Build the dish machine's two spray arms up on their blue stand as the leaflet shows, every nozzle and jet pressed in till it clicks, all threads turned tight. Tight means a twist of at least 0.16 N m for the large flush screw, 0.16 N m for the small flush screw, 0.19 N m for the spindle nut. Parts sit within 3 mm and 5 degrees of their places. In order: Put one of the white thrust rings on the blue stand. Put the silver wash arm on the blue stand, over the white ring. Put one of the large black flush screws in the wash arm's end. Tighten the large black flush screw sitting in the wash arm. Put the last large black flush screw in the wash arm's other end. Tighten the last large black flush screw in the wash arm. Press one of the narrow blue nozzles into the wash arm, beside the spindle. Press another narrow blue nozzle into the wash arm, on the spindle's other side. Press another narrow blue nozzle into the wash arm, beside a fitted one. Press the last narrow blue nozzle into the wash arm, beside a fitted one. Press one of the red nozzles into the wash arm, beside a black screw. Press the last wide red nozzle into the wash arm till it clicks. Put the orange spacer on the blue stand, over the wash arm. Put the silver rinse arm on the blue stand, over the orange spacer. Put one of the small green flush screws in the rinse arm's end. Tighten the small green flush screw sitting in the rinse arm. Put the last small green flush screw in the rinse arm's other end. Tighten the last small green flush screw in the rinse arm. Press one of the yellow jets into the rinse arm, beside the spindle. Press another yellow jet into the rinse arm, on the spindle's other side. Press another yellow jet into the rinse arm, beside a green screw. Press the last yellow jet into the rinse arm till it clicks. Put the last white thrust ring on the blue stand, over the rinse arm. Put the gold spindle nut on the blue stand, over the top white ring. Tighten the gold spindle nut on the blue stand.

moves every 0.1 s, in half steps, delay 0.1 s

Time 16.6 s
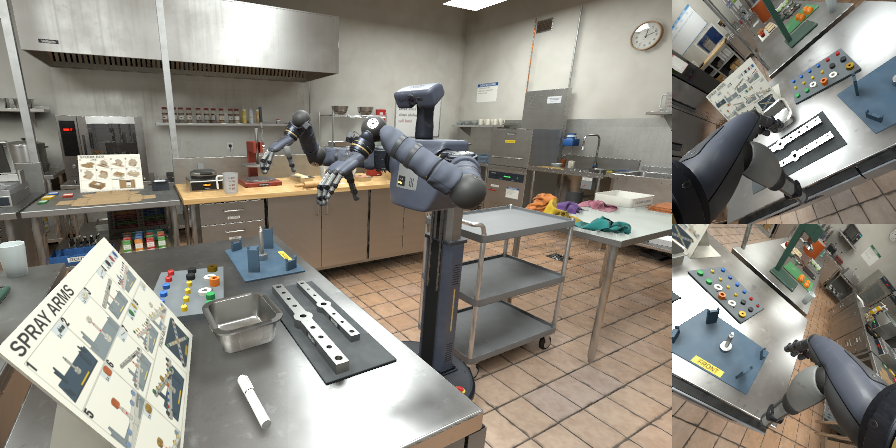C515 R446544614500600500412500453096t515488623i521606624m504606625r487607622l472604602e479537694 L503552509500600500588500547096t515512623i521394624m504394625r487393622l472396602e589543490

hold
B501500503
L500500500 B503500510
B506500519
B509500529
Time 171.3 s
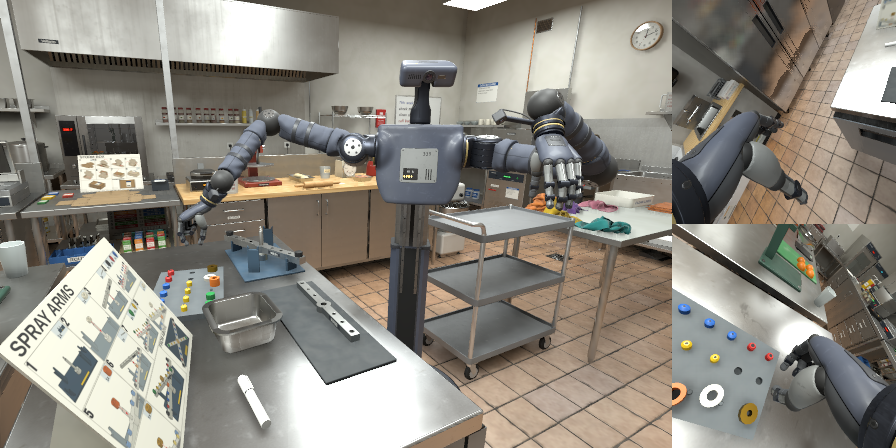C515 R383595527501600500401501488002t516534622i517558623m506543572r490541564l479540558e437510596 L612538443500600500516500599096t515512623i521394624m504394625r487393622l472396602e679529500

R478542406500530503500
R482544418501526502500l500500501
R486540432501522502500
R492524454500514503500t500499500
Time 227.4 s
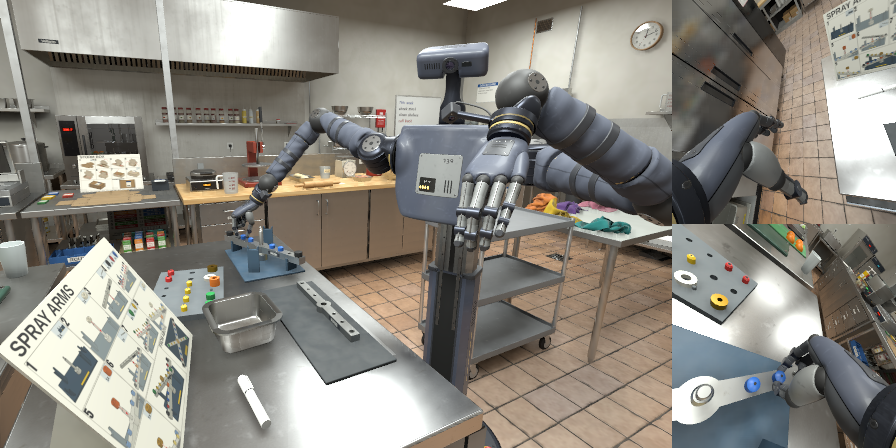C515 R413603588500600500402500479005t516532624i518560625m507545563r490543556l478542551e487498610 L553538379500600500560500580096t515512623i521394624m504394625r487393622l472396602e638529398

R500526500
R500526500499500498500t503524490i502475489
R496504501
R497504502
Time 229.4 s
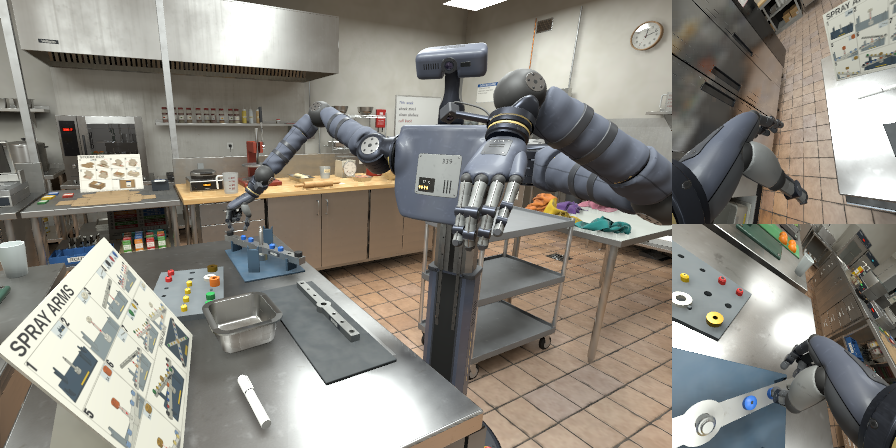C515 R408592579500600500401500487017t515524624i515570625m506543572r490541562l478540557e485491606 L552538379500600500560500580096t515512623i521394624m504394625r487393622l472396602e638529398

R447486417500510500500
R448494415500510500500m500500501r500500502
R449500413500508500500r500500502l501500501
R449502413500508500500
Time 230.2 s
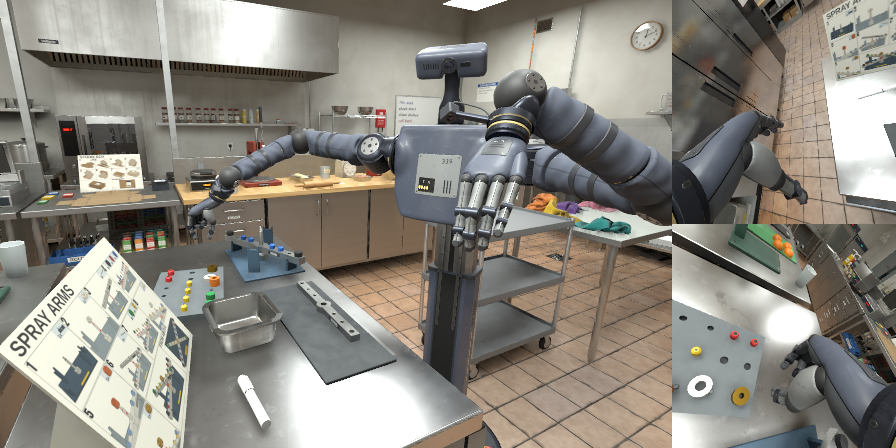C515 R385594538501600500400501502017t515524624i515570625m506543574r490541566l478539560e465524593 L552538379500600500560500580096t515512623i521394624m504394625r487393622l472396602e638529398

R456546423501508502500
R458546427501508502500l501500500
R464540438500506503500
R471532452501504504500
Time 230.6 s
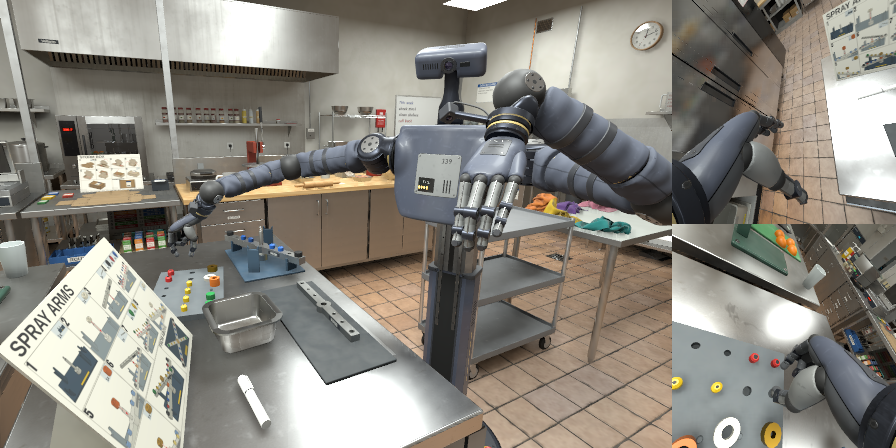C515 R378603524502600500400502507017t515524624i515570625m506543574r490541566l479539560e459543576 L552538379500600500560500580096t515512623i521394624m504394625r487393622l472396602e638529398

R484518474
R497506492501500502500
hold
hold
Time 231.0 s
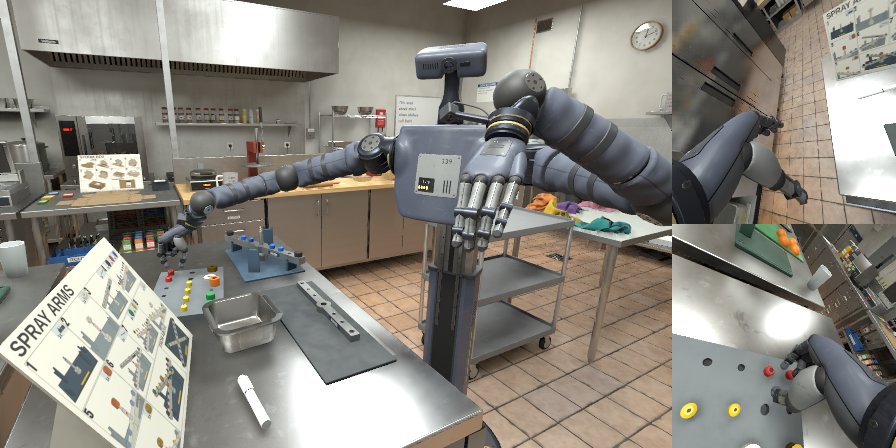C515 R375606519500600501400500508017t515524624i515570625m506543574r490541566l479539560e459546571 L552538379500600500560500580096t515512623i521394624m504394625r487393622l472396602e638529398

hold
hold
R498500501
hold
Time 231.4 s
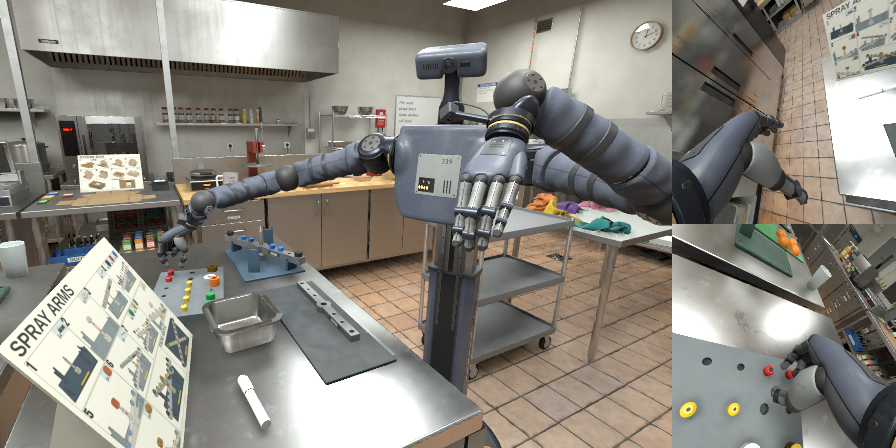C515 R375606519500600501400500508017t515524624i515570625m506543574r490541566l479539560e459546572 L552538379500600500560500580096t515512623i521394624m504394625r487393622l472396602e638529398

hold
hold
R488510496
R475522493
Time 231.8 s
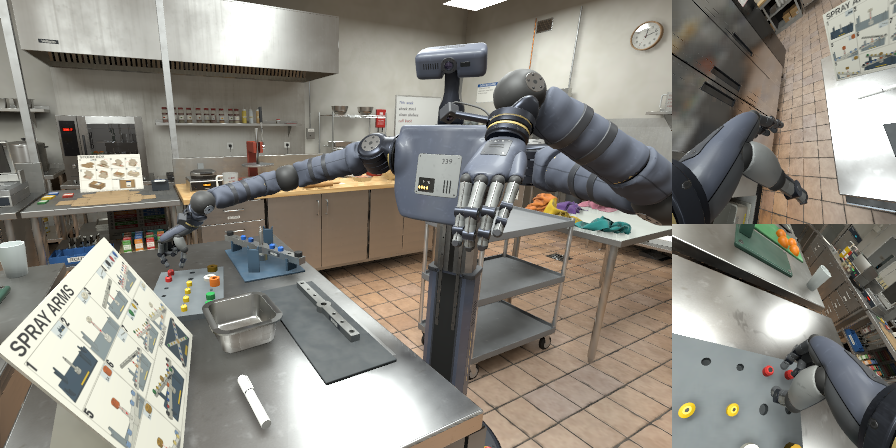C515 R373608519500600500400500508017t515524624i515570625m506543574r490541566l479539560e458547570 L552538379500600500560500580096t515512623i521394624m504394625r487393622l472396602e638529398

R475532493
R482536495
R489532498
R497526500
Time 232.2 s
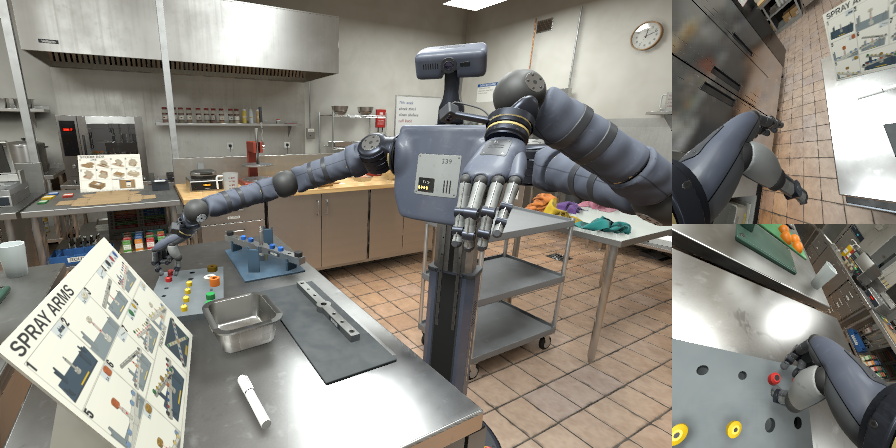C515 R370614518500600501400500508017t515524624i515570625m506543574r490541566l479539560e458551563 L552538379500600500560500580096t515512623i521394624m504394625r487393622l472396602e638529398

R501514502
hold
R500500500
hold
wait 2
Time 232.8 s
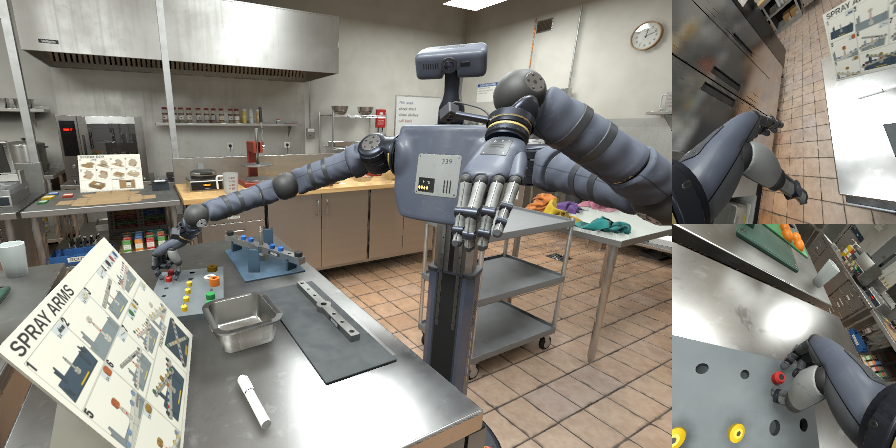C515 R370616518500600500400500508017t515524624i515570625m506543574r490541566l479539560e458552563 L552538379500600500560500580096t515512623i521394624m504394625r487393622l472396602e638529398

R502498499t500503500i499496500
hold
Rt500503501i500496500
R500500500t500502501i500495500
Rt500503500
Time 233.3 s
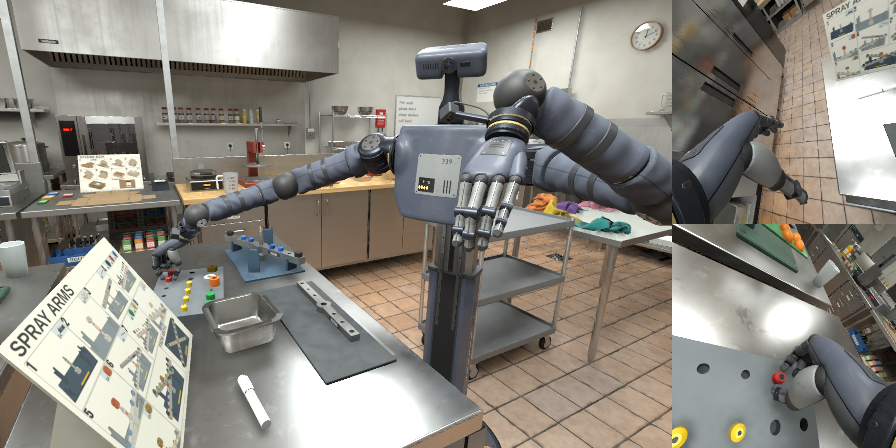C515 R370616518500600501400500508012t515527624i515566625m506543574r490541566l479539560e458552563 L552538379500600500560500580096t515512623i521394624m504394625r487393622l472396602e638529398

Rt500505500i500495500
Rt500505500i501495500
Ri501495500
Rt501504498i501495498r500500499
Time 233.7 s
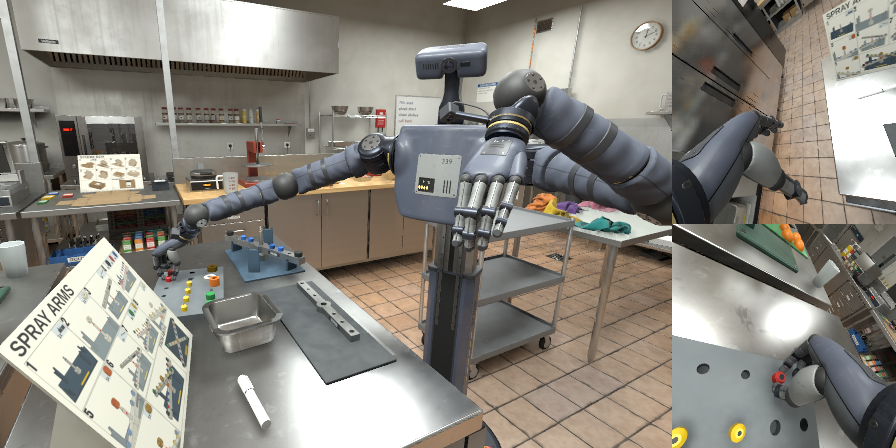C515 R370616517500600500400500508007t515530625i516562626m506543574r490541566l479539560e458552563 L552538379500600500560500580096t515512623i521394624m504394625r487393622l472396602e638529398

Rt501510496i501489496m500500497r500500497l500500498
Rt501515494i502485494
Ri502486495m500500497r500500497l501500497
R502494499m500500497r500500497l501501497
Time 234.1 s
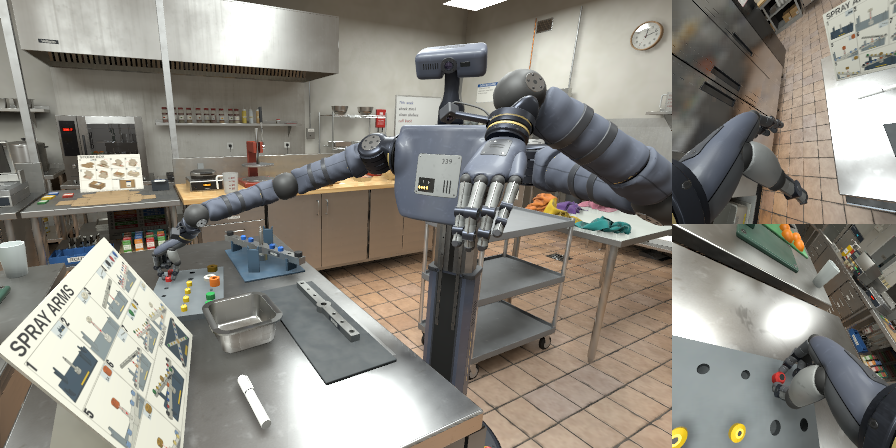C515 R370616517500600501400500508006t515531623i516561625m506543571r490541563l479539557e458552563 L552538379500600500560500580096t515512623i521394624m504394625r487393622l472396602e638529398

R503472500t502514496m500500497r500500497e498482514
R511448505500496500500m500500497r500500497l500500498e498468533
R538438512500486500500m500500497r500500497l500500498
R569438522499476498500
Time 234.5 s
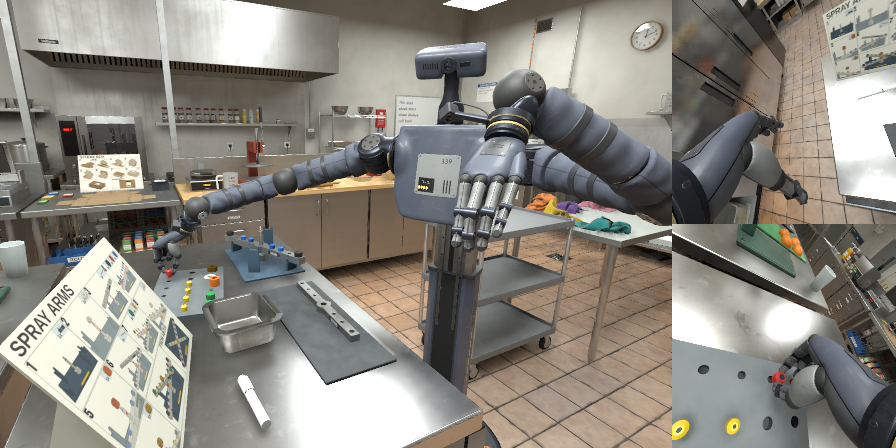C515 R373607519500600501400500504006t515531624i516561625m506543568r490541560l479539555e458546571 L552538379500600500560500580096t515512623i521394624m504394625r487393622l472396602e638529398

R586440528499472498500m500500497r500501497l500501498
R591442529499468498500
R593444528499468498500m500500497l500501498
R593448528499468498500m500501498r499501498
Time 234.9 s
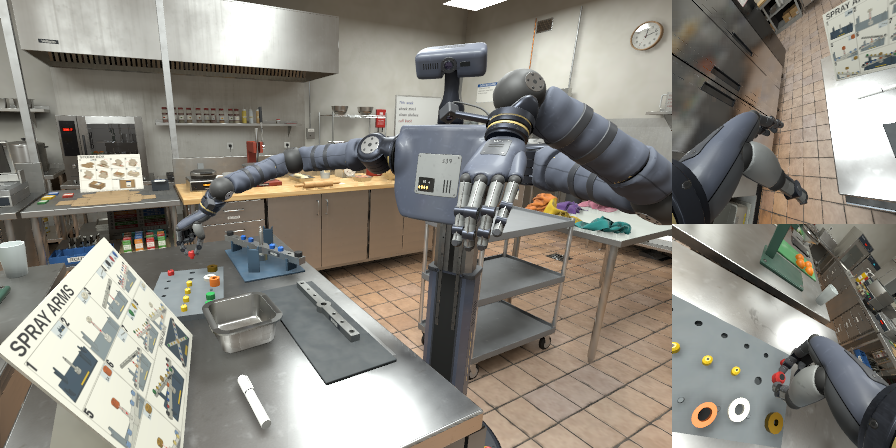C515 R395593526499600500402499478006t515531624i516561625m506544564r490541557l479541552e465525592 L552538379500600500560500580096t515512623i521394624m504394625r487393622l472396602e638529398

R598460529500466497500
R603474533500464497500e557390543
R605486534499462498500m500501499r500501499l500501499e560402534
R605492534499462498500e560414526
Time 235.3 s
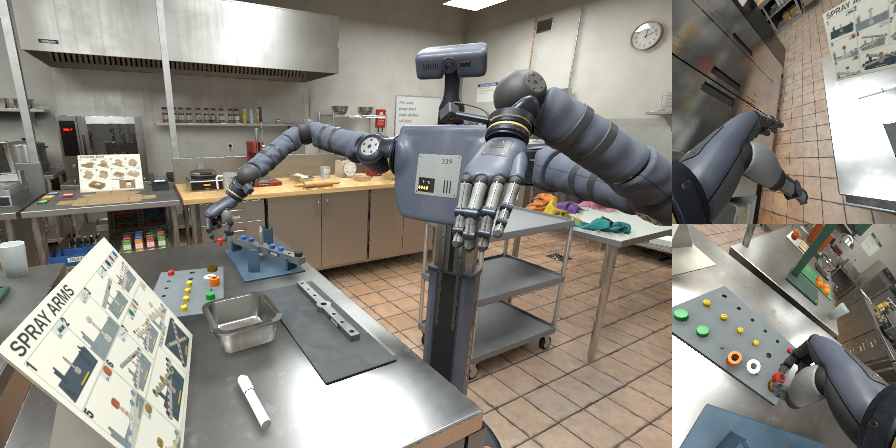C515 R414588533499600501410499456006t515531624i516561625m506545563r490542556l478541551e476501602 L552538379500600500560500580096t515512623i521394624m504394625r487393622l472396602e638529398

R606496533499462498500
R606500533499462498500
R606502533500464497500
R606506533500464497500
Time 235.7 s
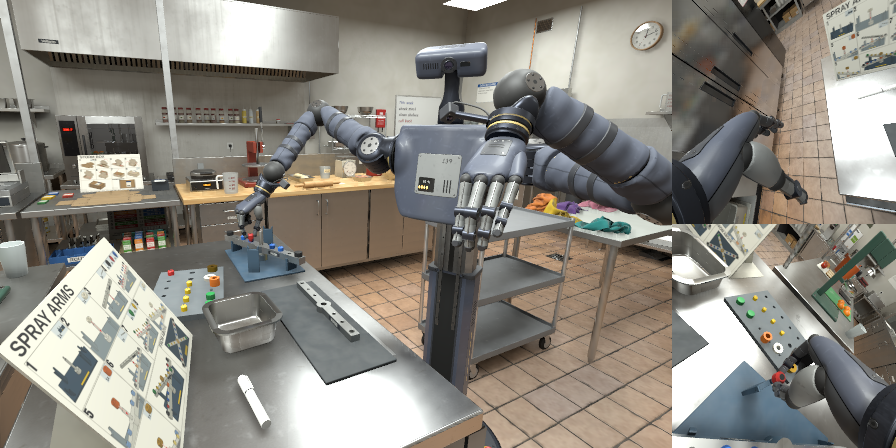C515 R436588541499600501426500433007t515531624i516561625m506545563r490543556l478542551e489487607 L552538379500600500560500580096t515512623i521394624m504394625r487393622l472396602e638529398

R603518533499464498500
R597530530499466498500
R582534526499470498500
R561530521499476498500
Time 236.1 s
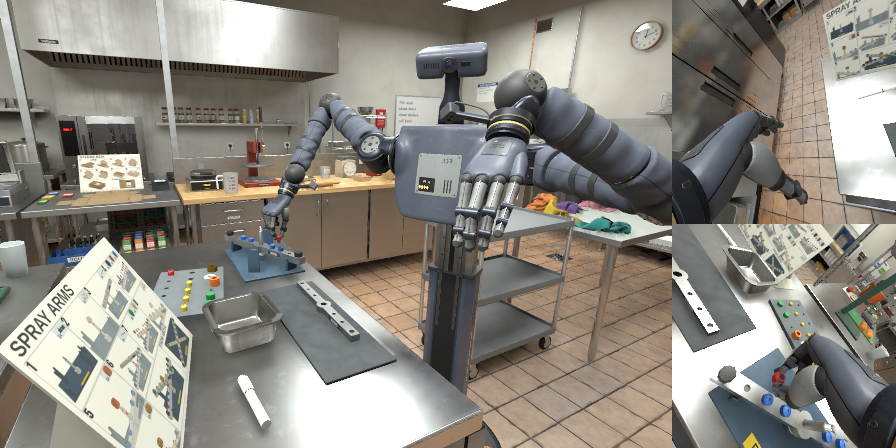C515 R459594549500600500446500416007t515531624i516561625m506545563r490543556l478542551e498484611 L552538379500600500560500580096t515512623i521394624m504394625r487393622l472396602e638529398

R534518510
R512506504502496499500
hold
hold
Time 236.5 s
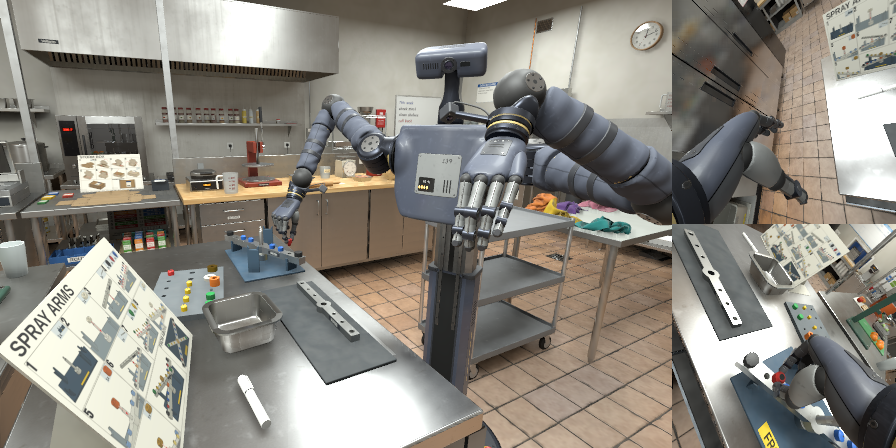C515 R461595550500600500449500414007t515531624i516561625m506545563r490543556l478542551e499484612 L552538379500600500560500580096t515512623i521394624m504394625r487393622l472396602e638529398

hold
R500504497
R501508494
R500508493
